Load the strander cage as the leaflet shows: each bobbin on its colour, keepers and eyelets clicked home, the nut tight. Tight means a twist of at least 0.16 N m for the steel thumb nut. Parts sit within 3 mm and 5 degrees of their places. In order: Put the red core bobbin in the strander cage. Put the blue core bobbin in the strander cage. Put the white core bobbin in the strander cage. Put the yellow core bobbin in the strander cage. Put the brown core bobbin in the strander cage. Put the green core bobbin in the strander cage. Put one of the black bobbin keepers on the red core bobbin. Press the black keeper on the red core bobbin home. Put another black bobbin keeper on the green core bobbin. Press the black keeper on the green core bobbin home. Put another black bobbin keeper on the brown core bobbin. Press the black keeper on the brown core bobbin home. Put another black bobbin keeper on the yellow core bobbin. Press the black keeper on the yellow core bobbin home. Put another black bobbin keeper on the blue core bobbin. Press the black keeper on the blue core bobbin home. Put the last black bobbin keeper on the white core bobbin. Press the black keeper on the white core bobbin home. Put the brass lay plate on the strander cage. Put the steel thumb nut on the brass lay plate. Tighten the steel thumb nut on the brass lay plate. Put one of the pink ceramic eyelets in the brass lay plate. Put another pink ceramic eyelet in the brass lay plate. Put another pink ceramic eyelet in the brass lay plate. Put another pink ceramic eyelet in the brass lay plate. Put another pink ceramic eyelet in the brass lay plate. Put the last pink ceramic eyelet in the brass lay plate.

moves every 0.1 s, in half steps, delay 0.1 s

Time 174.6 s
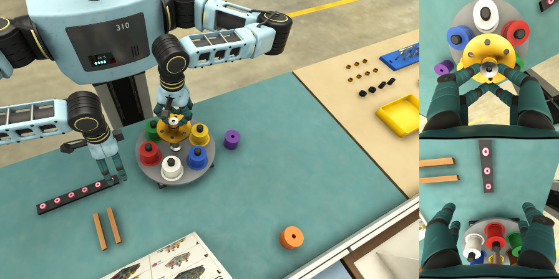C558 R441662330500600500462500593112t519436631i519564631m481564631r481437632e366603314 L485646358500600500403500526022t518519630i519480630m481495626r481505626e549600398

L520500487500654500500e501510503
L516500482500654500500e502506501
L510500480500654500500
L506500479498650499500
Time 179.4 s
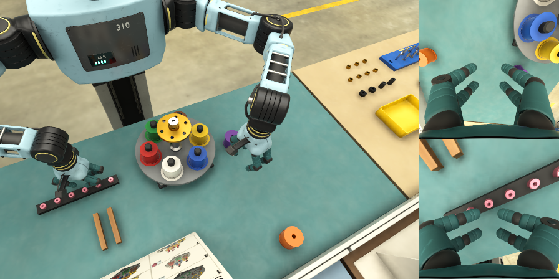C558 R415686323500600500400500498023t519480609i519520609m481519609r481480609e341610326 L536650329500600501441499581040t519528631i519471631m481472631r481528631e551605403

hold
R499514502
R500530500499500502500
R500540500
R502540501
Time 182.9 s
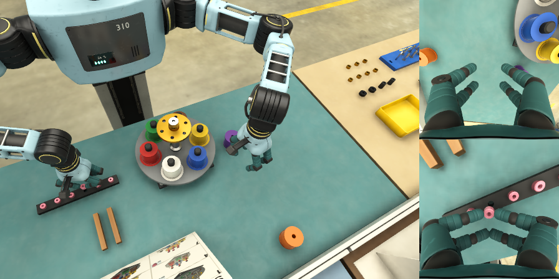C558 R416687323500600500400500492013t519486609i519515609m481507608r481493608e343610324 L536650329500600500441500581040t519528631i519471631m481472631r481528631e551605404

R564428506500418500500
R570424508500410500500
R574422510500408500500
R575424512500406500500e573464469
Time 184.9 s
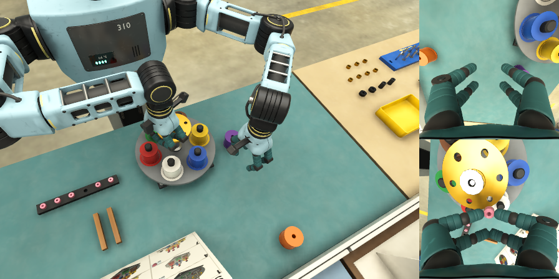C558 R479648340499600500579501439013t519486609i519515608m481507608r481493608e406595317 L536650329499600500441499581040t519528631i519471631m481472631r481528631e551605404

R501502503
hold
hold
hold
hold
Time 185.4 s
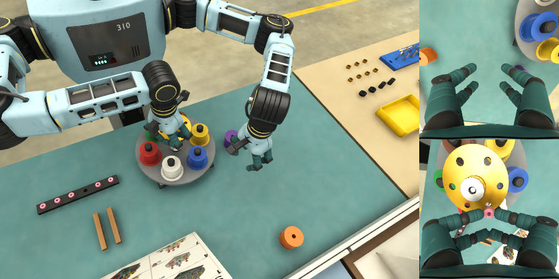C558 R480649341500600500583500444013t519486609i519515608m481507608r481493608e408596317 L536650329499600500441499581040t519528631i519471631m481472631r481528631e551605404

hold
R496498500
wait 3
R495508502
R493516502
R493520502
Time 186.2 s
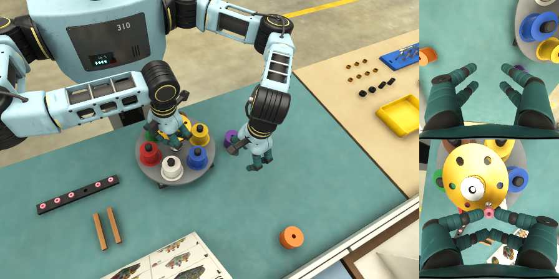C558 R480649341500600500583500444013t519486609i519515608m481507608r481493608e407596317 L536650329499600500441499581040t519528631i519471631m481472631r481528631e551605404

R495520502
R495518502
R497516503
R497514501
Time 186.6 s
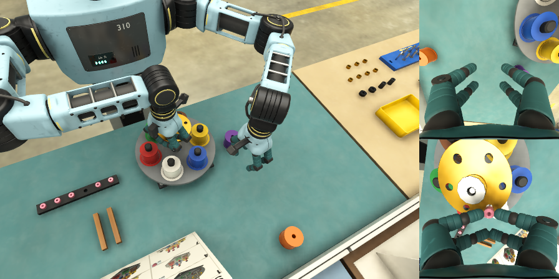C558 R480652341500600500583500444013t519486609i519515608m481507608r481493608e407597317 L536650329499600500441499581040t519528631i519471631m481472631r481528631e551605404

R497512501
hold
hold
hold
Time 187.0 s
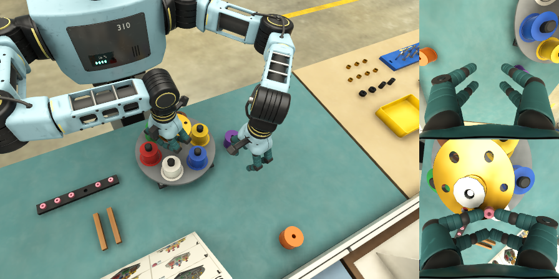C558 R480654341500600500583500444013t519486608i519514608m481507608r481493608e407598316 L536650329499600500441499581040t519528631i519471631m481472631r481528631e551605404

R497500501
hold
hold
R497502501t500503498i500497498m500497498r500503498
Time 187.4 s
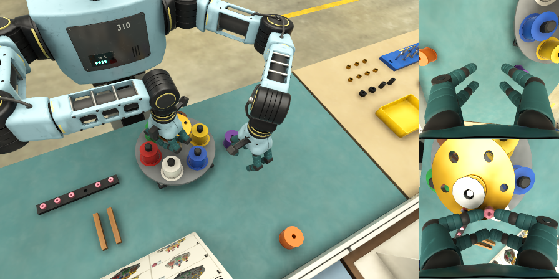C558 R480655341500600500583500444013t519486608i519514608m481507608r481493608e407598316 L536650329499600500441499581040t519528631i519471631m481472631r481528631e551605404

R497504501t500505497i500494496m500494496r500506496
Rt500505497i500493496m500493496
R497504501m500494496r500506496
R497498501
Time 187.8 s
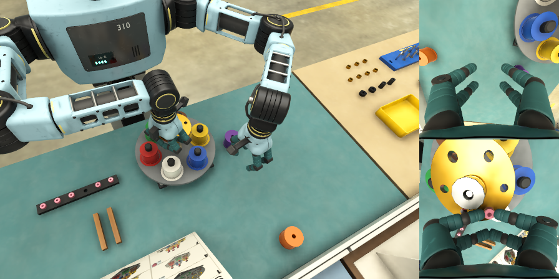C558 R480655341500600500583500444011t519487607i519514608m481506607r481494608e407598316 L536650329499600500441499581040t519528631i519471631m481472631r481528631e551605404

R496494500
R496490500
R497488501
R497490501
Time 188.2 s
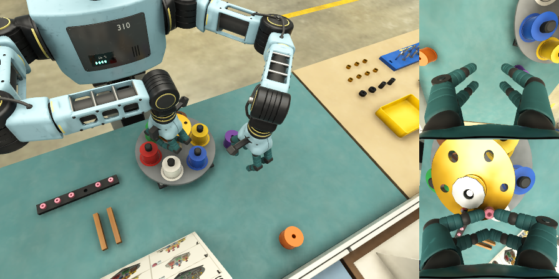C558 R480655341500600500583500444011t519487607i519514608m481505607r481494608e407598316 L536650329499600500441499581040t519528631i519471631m481472631r481528631e551605404

hold
hold
hold
R497494501
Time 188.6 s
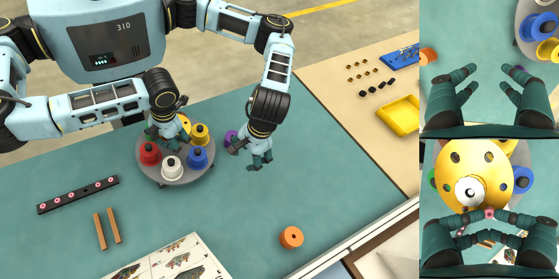C558 R480654341500600500583500444010t519487607i519514608m481505607r481494608e407598317 L536650329499600500441499581040t519528631i519471631m481472631r481528631e551605404

R496490500t500503499i500495498m500497498r500504498
R496482500t500502500i500496499r500503499
R496478500i500497499m500498499r500502499
R497478501t500501499m500499499
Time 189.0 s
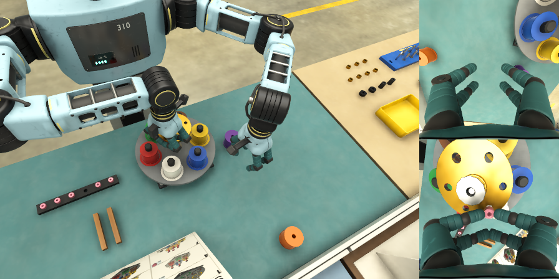C558 R480652341500600500583500444011t519487608i519514609m481506608r481494608e407597317 L536650329499600500441499581040t519528631i519471631m481472631r481528631e551605404

R501480503t500501499i500497498r500501499
R501486503m500499499
Ri500498498
hold
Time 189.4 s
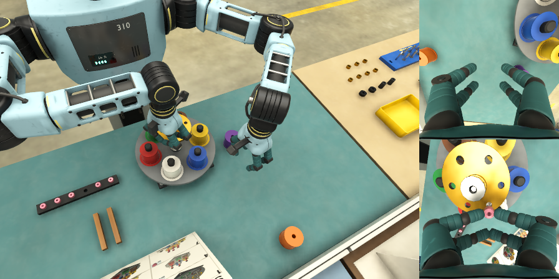C558 R480649341500600500583500444012t519486608i519514609m481507608r481493608e407596317 L536650329499600500441499581040t519528631i519471631m481472631r481528631e551605404

hold
Rt500501500i500498499
hold
hold
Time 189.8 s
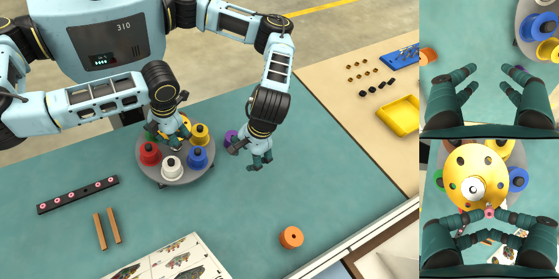C558 R480649341500600500583500444012t519486608i519515609m481507608r481493608e407596317 L536650329499600500441499581040t519528631i519471631m481472631r481528631e551605404

R497506501
R497514501
R497518501
R497520501
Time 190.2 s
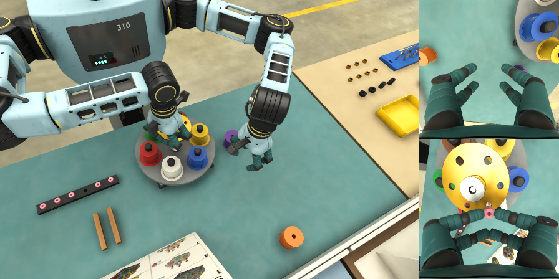C558 R480650341500600500583500444012t519486609i519515609m481507608r481493608e407596317 L536650329499600500441499581040t519528631i519471631m481472631r481528631e551605404

R496518500
R496516500
R496514500
R497512501i500499499r500501499
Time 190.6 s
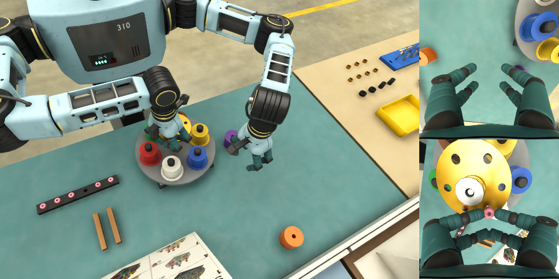C558 R480653341500600500583500444012t519486609i519515609m481507608r481493608e407598317 L536650329499600500441499581040t519528631i519471631m481472631r481528631e551605404

Rt500501500m500499500r500501500
R497502501t500499500i500501500m500501500r500499500
R497498501t500496500i500503500m500504500r500497500
R497496501t500494500i500505500m500506500r500494500
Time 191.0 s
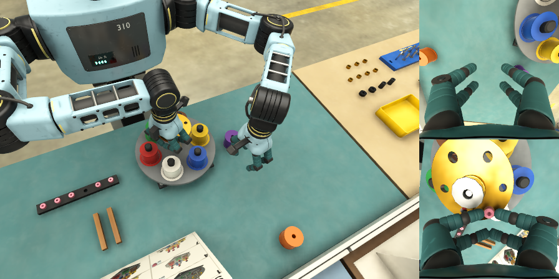C558 R480654341500600500583500444013t519486609i519515609m481507609r481493609e407598317 L536650329499600500441499581040t519528631i519471631m481472631r481528631e551605404

R497494501t500494500i500506500m500511500r500489500
R496494500t500498500i500502500
hold
hold
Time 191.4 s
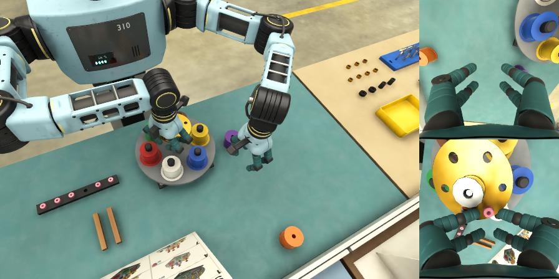C558 R480654341500600500583500444024t519480609i519520609m481516609r481484609e407598317 L536650329499600500441499581040t519528631i519471631m481472631r481528631e551605404

Rt500501500
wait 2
R497500501t500505500i500495500m500495500r500505500
R497502501
Rt500505500i500495500
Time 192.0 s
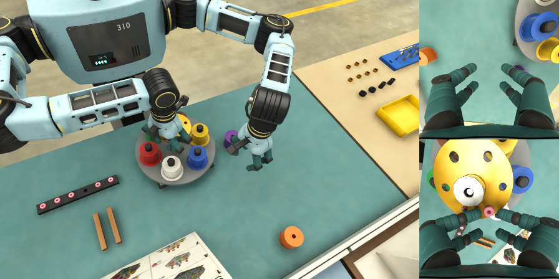C558 R480654341500600500583500444018t519483609i519517609m481517609r481483609e407598317 L536650329499600500441499581040t519528631i519471631m481472631r481528631e551605404

Rt500505500i500495500m500495500r500505500
Rt500503500i500495500r500505500
Rt500499500i500501500m500496500r500505500
Rm500496500r500505500
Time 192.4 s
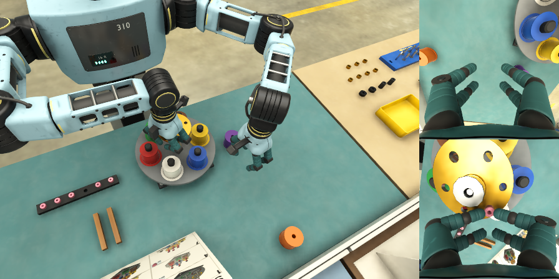C558 R480654341500600500583500444010t519487610i519514610m481512609r481489609e407598316 L536650329499600500441499581040t519528631i519471631m481472631r481528631e551605404

Ri500501499m500496500r500505500
Rm500496501r500505501
Rm500496500r500504500
Rt500502499i500498499m500499499r500501499
hold
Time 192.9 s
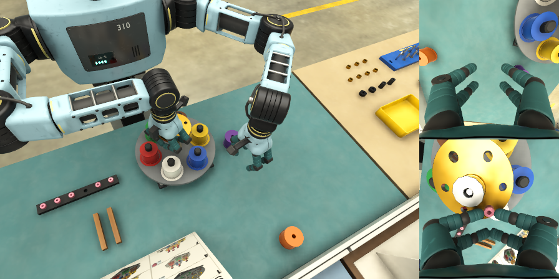C558 R480654341500600500583500444013t519486609i519515609m481507610r481494610e407598316 L536650329499600500441499581040t519528631i519471631m481472631r481528631e551605404

Rt500502499i500497499m500499498r500501498
hold
Rt500502499i500497499m500498498r500502498
R497504501t500503499i500496498m500497498r500503498
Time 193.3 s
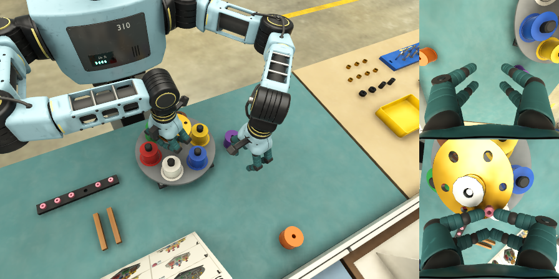C558 R480654341500600500583500444011t519487609i519514608m481508608r481494609e407598316 L536650329499600500441499581040t519528631i519471631m481472631r481528631e551605404

R497510501
R497510501m500497498r500503498
hold
R497502501
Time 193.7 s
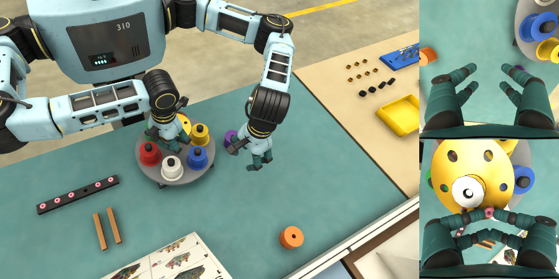C558 R480655341500600500583500444009t519487608i519513608m481507608r481494608e407598316 L536650329500600500441500581040t519528631i519471631m481472631r481528631e551605404

R497496501
R497492501
R497490501 L497498501
hold
Rm500497498r500503498
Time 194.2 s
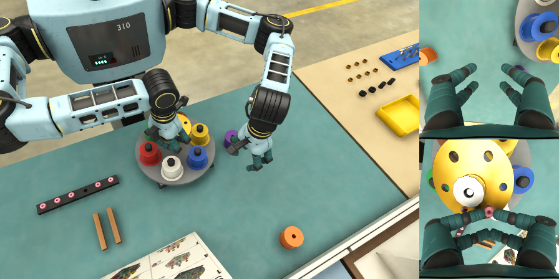C558 R480654341500600500583500444009t519488609i519512608m481507608r481494608e407598316 L536650329499600500441499581040t519528631i519471631m481472631r481528631e551605404

Rt500502499i500498500m500496498r500504498
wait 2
R497498501t500501500i500499500m500498499r500502499
R496496500t500499500i500500499m500500499r500500499
R488486497500506500500t500498500i500502500m500502500r500498500
R473480492500516500500t500495500i500505500m500504500r500496500
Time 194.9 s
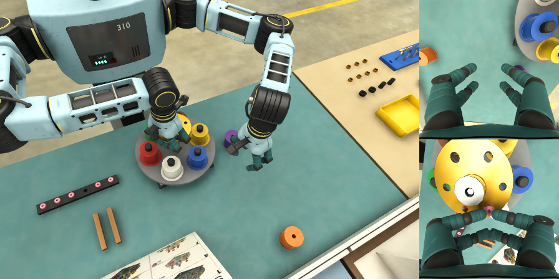C558 R480653341500600500583500444006t519489608i519511608m481507609r481494609e407598316 L536650329499600500441499581040t519528631i519471631m481472631r481528631e551605404

R441490481500538500500t500492500i500509500m500511500r500487500
R410508473500558500500i500506500
R387528466500574500500t500496501i500504501m500508500
R376544466502582501500
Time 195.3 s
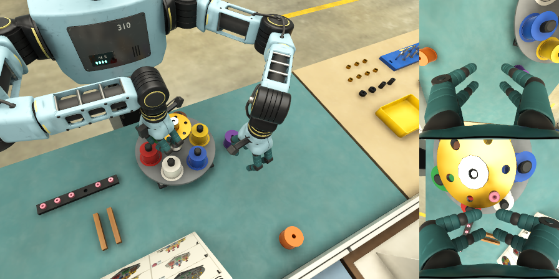C558 R473652338501600500572499431020t519482608i519518608m481516609r481485609e400597314 L536650329499600500441499581040t519528631i519471631m481472631r481528631e551605404

R373556469501586503500e373520488
R373562473501588503500e371518499
R374568476501588503500
R376570477501588503500
